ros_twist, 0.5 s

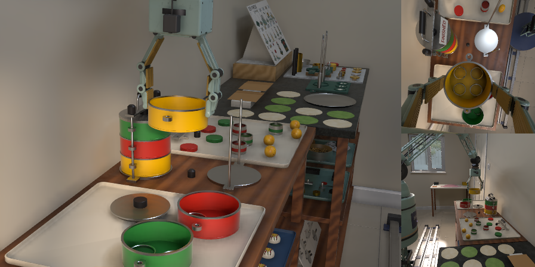R 690 534 242, 2 2 -100, -100 3 -2, 136. Camera 265 1656 573, 30 -90 -31, -95 -32 2

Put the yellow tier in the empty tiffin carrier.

twist: {linear: {x: -0.089, y: -0.204, z: 0.038}, angular: {x: 0.01, y: 0.01, z: 0.05}}
gripper: {position: 0.127}
